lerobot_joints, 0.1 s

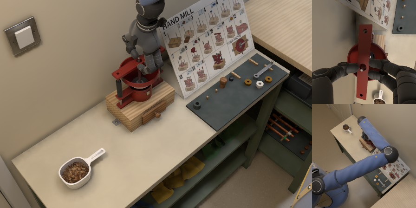R joints 112 36 -117 112 -71 -2 -1, 766 -196 228, 21 -6 -98, -94 26 -22, 23, tips 0 -24 159, 15 21 160, -15 21 159. Torso joints 710. Base. Camera 243 515 1095, 34 -53 -78, -84 -55 0
{"j1.pos": 111.5, "j2.pos": 36.1, "j3.pos": -117.0, "j4.pos": 112.2, "j5.pos": -70.8, "j6.pos": -1.9, "j7.pos": -1.0, "grip.pos": 15, "thumb_x.pos": 0.0, "thumb_y.pos": -24.5, "thumb_z.pos": 159.2, "index_x.pos": 15.2, "index_y.pos": 20.6, "index_z.pos": 159.7, "middle_x.pos": -15.2, "middle_y.pos": 20.7, "middle_z.pos": 159.5, "t1.pos": 710.1, "forward.pos": 0.0, "left.pos": 0.0, "turn_left.pos": 0.0}

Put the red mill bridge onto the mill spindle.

{"j1.pos": 111.4, "j2.pos": 36.1, "j3.pos": -117.0, "j4.pos": 112.2, "j5.pos": -70.7, "j6.pos": -2.1, "j7.pos": -1.0, "grip.pos": 5, "thumb_x.pos": 0.0, "thumb_y.pos": -11.5, "thumb_z.pos": 151.3, "index_x.pos": 15.2, "index_y.pos": 11.0, "index_z.pos": 155.5, "middle_x.pos": -15.2, "middle_y.pos": 11.1, "middle_z.pos": 155.2, "t1.pos": 710.2, "forward.pos": 0.0, "left.pos": 0.0, "turn_left.pos": 0.0}
